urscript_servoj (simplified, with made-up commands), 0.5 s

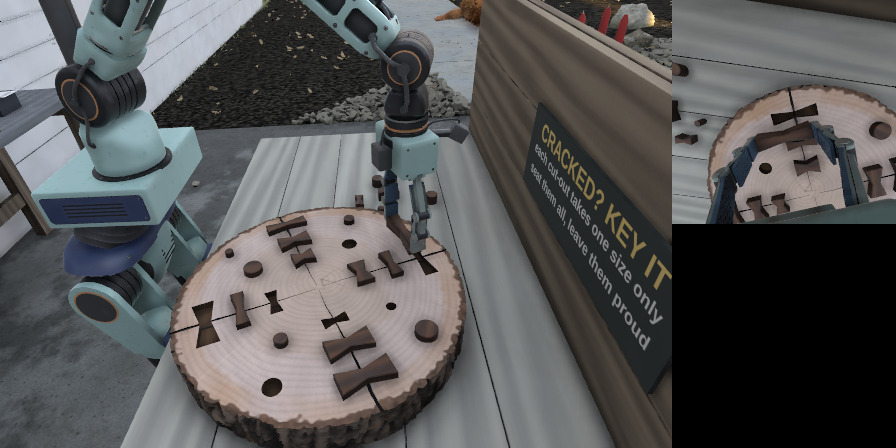R joints 16 39 4 93 -2 49 -35, 550 -125 125, -1 1 -100, 39 -92 -1, 89. Torso joints 400. Base. Camera 501 -721 574, -9 80 -59, 100 5 -8
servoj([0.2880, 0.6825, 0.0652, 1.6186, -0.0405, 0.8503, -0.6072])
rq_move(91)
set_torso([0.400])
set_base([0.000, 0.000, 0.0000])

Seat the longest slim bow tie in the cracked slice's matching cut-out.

servoj([0.2946, 0.7706, 0.0529, 1.5183, -0.0473, 0.8570, -0.6082])
rq_move(109)
